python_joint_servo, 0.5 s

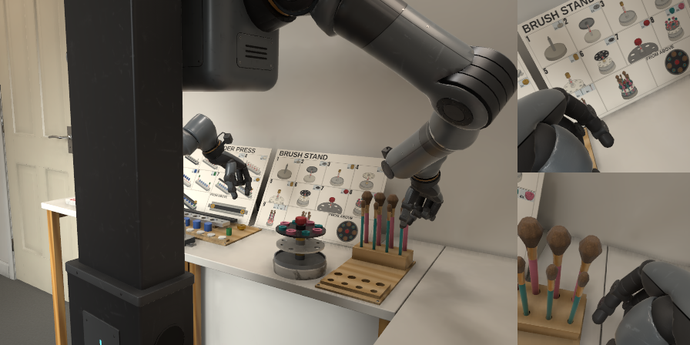R joints 12 59 -49 102 24 -38 74, 529 -253 951, -4 31 -95, 98 -19 -10, 15, tips 17 23 124, 25 66 125, 6 44 74, -13 40 66. L joints 15 77 -73 122 -10 -38 111, 417 209 976, 0 -26 -97, -99 -10 2, 20, tips 17 -21 123, 26 -71 124, 6 -44 75, -13 -40 67. Torso joints 885. Base. Camera -528 -605 1250, 77 61 -17, 62 -78 1
right.servo_j([0.202, 1.022, -0.850, 1.779, 0.419, -0.663, 1.300])
right.gripper.move(0.015)
right.move_thumb(0.017, 0.023, 0.124)
right.move_index(0.025, 0.066, 0.125)
right.move_middle(0.006, 0.044, 0.074)
right.move_ring(-0.013, 0.040, 0.066)
left.servo_j([0.266, 1.345, -1.268, 2.122, -0.170, -0.660, 1.935])
left.gripper.move(0.020)
left.move_thumb(0.017, -0.021, 0.123)
left.move_index(0.026, -0.071, 0.124)
left.move_middle(0.006, -0.044, 0.075)
left.move_ring(-0.013, -0.040, 0.067)
torso.move(0.885)
base.move(0.000, 0.000, 0.000)

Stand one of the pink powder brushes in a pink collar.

right.servo_j([0.623, 1.030, -1.102, 1.429, 1.400, -0.466, 0.355])
right.gripper.move(0.013)
right.move_thumb(0.016, 0.026, 0.124)
right.move_index(0.025, 0.067, 0.125)
right.move_middle(0.006, 0.044, 0.075)
right.move_ring(-0.013, 0.040, 0.067)
left.servo_j([0.265, 1.345, -1.268, 2.121, -0.172, -0.657, 1.937])
left.move_thumb(0.017, -0.020, 0.123)
left.move_index(0.025, -0.070, 0.124)
left.move_middle(0.006, -0.044, 0.074)
